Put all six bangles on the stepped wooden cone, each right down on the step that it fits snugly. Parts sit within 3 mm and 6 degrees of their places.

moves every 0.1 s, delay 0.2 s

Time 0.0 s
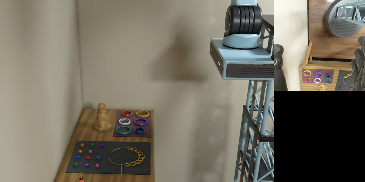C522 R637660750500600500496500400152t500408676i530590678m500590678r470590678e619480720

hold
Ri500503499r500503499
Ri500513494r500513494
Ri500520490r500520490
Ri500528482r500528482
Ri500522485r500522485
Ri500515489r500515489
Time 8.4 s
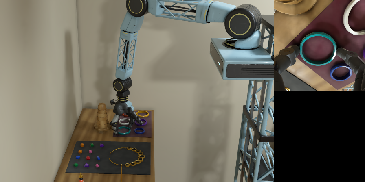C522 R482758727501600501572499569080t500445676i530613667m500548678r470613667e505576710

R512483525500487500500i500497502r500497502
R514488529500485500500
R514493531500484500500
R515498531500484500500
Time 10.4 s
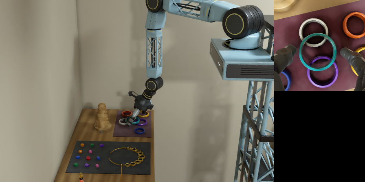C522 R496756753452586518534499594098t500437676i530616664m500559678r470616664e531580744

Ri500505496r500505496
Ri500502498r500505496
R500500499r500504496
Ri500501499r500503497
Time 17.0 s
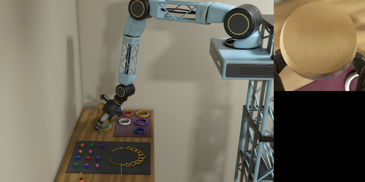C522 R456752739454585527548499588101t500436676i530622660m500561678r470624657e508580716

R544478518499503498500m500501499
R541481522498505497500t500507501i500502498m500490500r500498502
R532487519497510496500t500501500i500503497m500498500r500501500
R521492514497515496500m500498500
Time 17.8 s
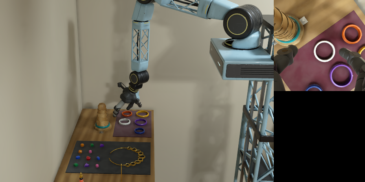C522 R481740750468589532570499571084t500442676i530619662m500550678r470623659e515563722

R510497509496519497500
R509497509496519497500
R509497510497519497500
R509497509497518498500
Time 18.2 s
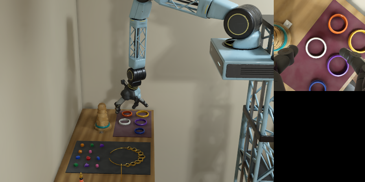C522 R487739755482592534587500548092t500441676i530620661m500556678r470625656e512560717

R508498508496518498500
R509498510496519498500
R509498510496519498500
R509498509496518499500
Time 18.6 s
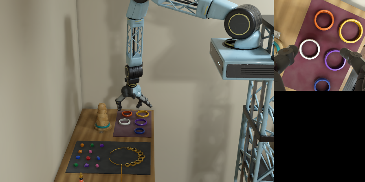C522 R491738759493594532597499523092t500441676i530620661m500557678r470625657e507560710

R509498510496518499500
R509499511496519499500
R508499510496519500500e489513481
R509499509496518500500e493512489
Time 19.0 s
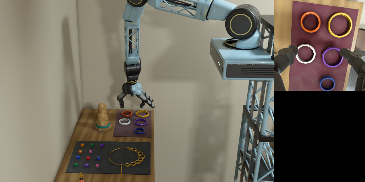C522 R495737763502596527600499495092t500441676i530620661m500557678r470625657e502563700

R511499512496518500500
R511500512496518501500
R510501511497518501500
R510500512497519501500
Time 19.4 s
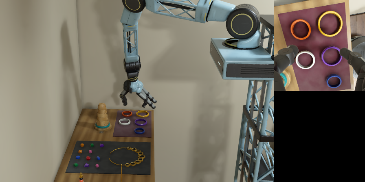C522 R499737767507598519595499468092t500441676i530620661m500557678r470625657e500568697

R511501511496518502500
R511502513496518502500
R512503514497518502500
R512504513497518503500
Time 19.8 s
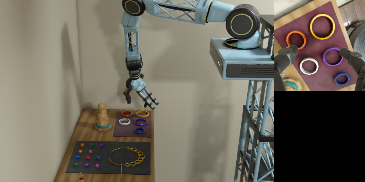C522 R504738772509599512582499443092t500441676i530620661m500557678r470625657e501571700

R512506513497518503500
R512508513497518503500
R509510510498515502500
R505511506499511502500
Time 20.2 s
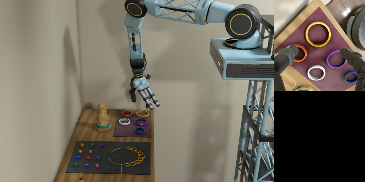C522 R509740777508600505564499423092t500441676i530620661m500557678r470625657e504575707

R503508502499506501500
hold
hold
hold
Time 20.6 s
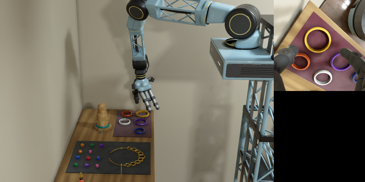C522 R510743779507600503556499417092t500441676i530620661m500557678r470625657e505579710

R500512502499500502500
R501524504498500504500
R502530504497500504500
R501527502498500504500
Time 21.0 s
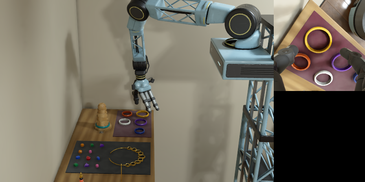C522 R510748779504600501556499417092t500441676i530620661m500557678r470625657e507582715

R500522500499500503500
R501516500
R500508501
hold
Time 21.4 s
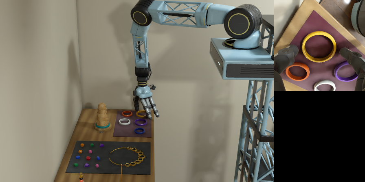C522 R510758780500600499556499417092t500441676i530620661m500557678r470625657e511589720

hold
Rt500502500m500498500
Rt500505500m500495500
Rt500509500m500491500
Rt500511500m500488500
Rt500511500m500488500
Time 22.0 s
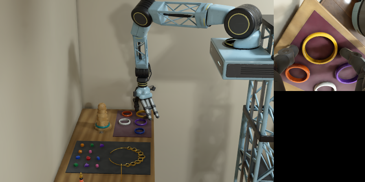C522 R510758780500600499556499417089t500443676i530620661m500555678r470625657e511589721

Rt500503500i500504496m500495500r500498502
Rt500504500i500500499m500493500r500493506
Ri500497502r500493506
Rt500505500i500497503m500492500r500492506
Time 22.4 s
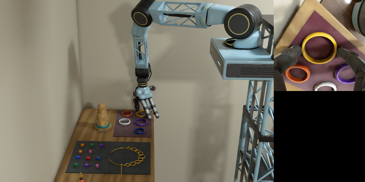C522 R510758780500600500556500417077t500449676i530618663m500549678r470623658e511589721

Ri500498501r500492506
Rr500492506
R500500499i500499501r500492505
R498490497i500494504r500492505
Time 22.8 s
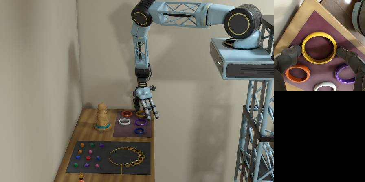C522 R510758780500600499556499417076t500449676i530613667m500548678r470613666e511589721

R494477495
R485464490t500505499i500498501r500495503
R478459485i500498501
R472459481
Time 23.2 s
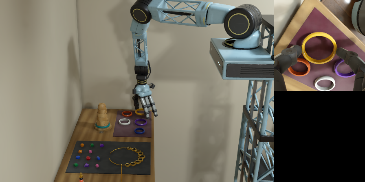C522 R508750778500600499556500417075t500449676i530608670m500548678r470605671e509581718

R469463479500499499500i500497502
R467467477499494499500
R467470477499488499500
R470474479500484500500e491482473
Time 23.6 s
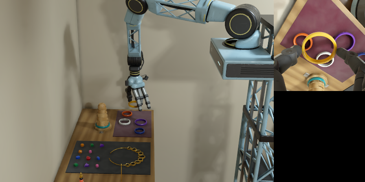C522 R495734769500600499559499419075t500449676i530606671m500548678r470603672e503568705

R472479481500482500500
R474483482500482500500
R474484483500482500500
R475486483500482500500
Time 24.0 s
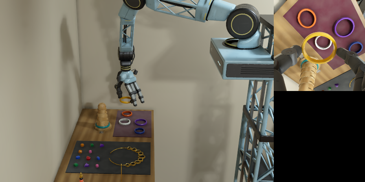C522 R482724761501600500577499436075t500449676i530606671m500548678r470603672e500561694

R476488483500482500500
R475489483500482500500
R475490484500482500500
R474492483500482500500
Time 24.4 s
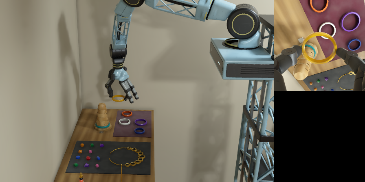C522 R472718754501600500591499459075t500449676i530606671m500548678r470603672e498558688

R473493481499482500500
R471496480500482500500
R470499480500483500500
R472504481500486500500
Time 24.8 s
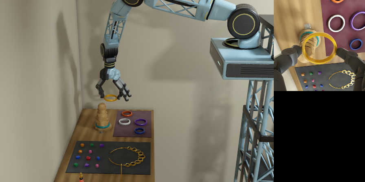C522 R460716747501600500599499485075t500449676i530606671m500548678r470603672e497557682

R477506484500489501500
R487504490500494501500
hold
hold
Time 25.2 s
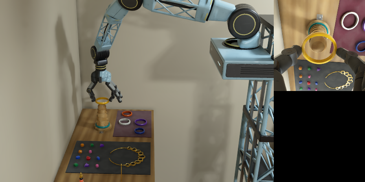C522 R450717740501600500600499502075t500449676i530606671m500548678r470603672e495561678

hold
R501510500
R502521499
R502535499
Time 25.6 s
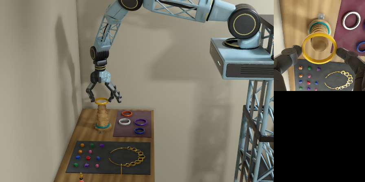C522 R450719740501600500600499502075t500449676i530606671m500548678r470603672e495561679

R500544500
R500550500
R500548500
R500534500
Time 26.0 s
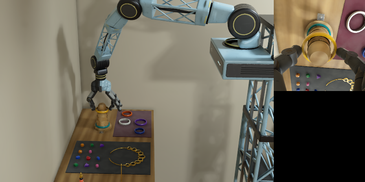C522 R451736740501600500600499501075t500449676i530606671m500548678r470603672e494576682

R500519500
R499510500
R501511500
R500510500
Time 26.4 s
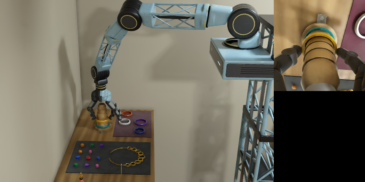C522 R451747740501600500600499501075t500449676i530606671m500548678r470603672e494586683

R500508500t500503500m500494499
R500505500t500501500m500498500
Rt500499500m500501500
hold
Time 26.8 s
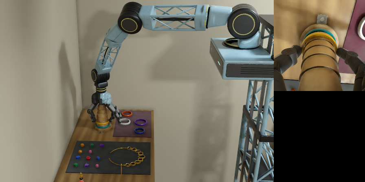C522 R451750740501600500600499502076t500449676i530606671m500548678r470603672e494589684

Rt500499500m500501500
Rt500499500m500501500
Rt500497500m500503500
Rt500494500i500506496m500506500r500507496
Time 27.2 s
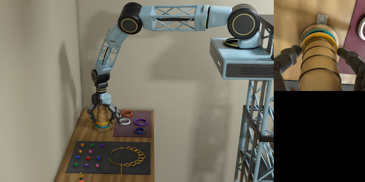C522 R451750740501600500600499501079t500448676i530606671m500550678r470603672e494589684

Rt500495500i500512491m500504500r500514491
Rt500497500i500513490r500516489
Ri500513490r500513490
Ri500509493r500509493
hold
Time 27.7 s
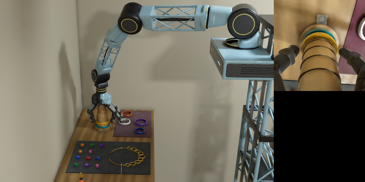C522 R451751740501600500600499501088t500443676i530617663m500554678r470617663e494589684

Rr500503497
Ri500501499
R500499498500499500500i500501499r500501499
R502496487502497500500r500505496
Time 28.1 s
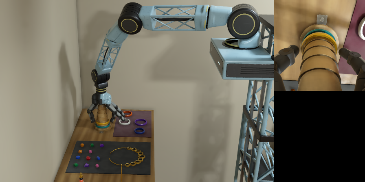C522 R451751740501600500600499501088t500443676i530623658m500554678r470623659e494589684

R507492475505495500500r500505496
R518487470509493500500
R530483473512490501500
R539484486513489502500
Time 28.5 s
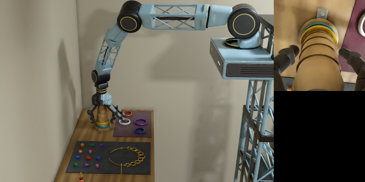C522 R453748733500600505600499507088t500443676i530624657m500554678r470625657e492581675

R544486499513488502500
R544490509513488502500
R543492514513488503500
R542494517513488503500
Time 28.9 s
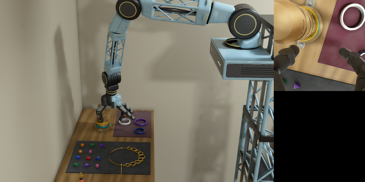C522 R469742729495597523597500524088t500443676i530624657m500554678r470624658e494565678

R541494519512487504500e519492552
R542496522510487504500e521499553
R543498526508487504500e524503555
R543502529504487503500e526507554
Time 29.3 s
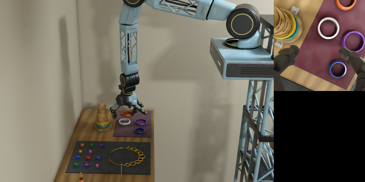C522 R487739736484591538591499542088t500443676i530624657m500554678r470624658e502561700

R541506528501489502500
R532512522500492501500
R521516515500494500500
R510512508
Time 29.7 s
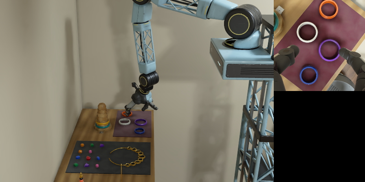C522 R504740748474588540582499557088t500443676i530624657m500554678r470624658e513564721

hold
R501500500500500500500
R500499500
hold
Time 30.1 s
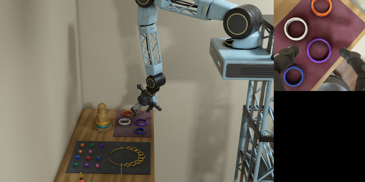C522 R508744751472588539580499560088t500443676i530624657m500554678r470624658e515568725

R499505501496500497500
R499510502491500493500
R499512503487500490500
R499512502485500489500
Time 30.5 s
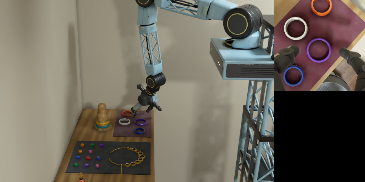C522 R508746751475590535580499560088t500443676i530624657m500554678r470624658e516567726

R499512502484500488500
R498513503484500488500
R498513503486500489500
R499512502488500491500
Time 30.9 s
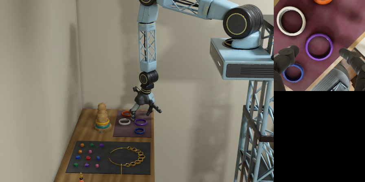C522 R508751751490598515580499560088t500443676i530624657m500554678r470624658e520568732

R500512501493500494500
R500513500497500498500
R499509499
hold
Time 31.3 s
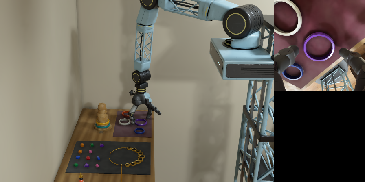C522 R507758752501600501580499560088t500443676i530624657m500554678r470624658e521574734

hold
Rt500502500m500498500r500501499
Rt500505500m500495500
Rt500509500m500491500
